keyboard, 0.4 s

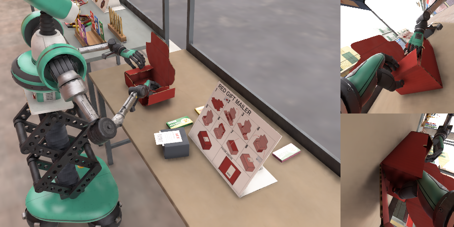R -65 1076 1573, 79 50 36, -46 10 88, 0, tips 17 40 124, 22 53 125, 3 50 125, -12 48 121, -27 48 108. L -185 1024 1760, 59 74 -34, -49 66 57, 41, tips 15 -20 124, 21 -78 125, 4 -74 125, -12 -74 122, -28 -76 109. Base. Camera 1111, 0 61 79, 100 0 0

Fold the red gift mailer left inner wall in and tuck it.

L> d5 f7 s3 i15 e2 j2 x1 thumb 0 -4 -1 index 0 1 0 ring 0 3 0 little 0 2 0
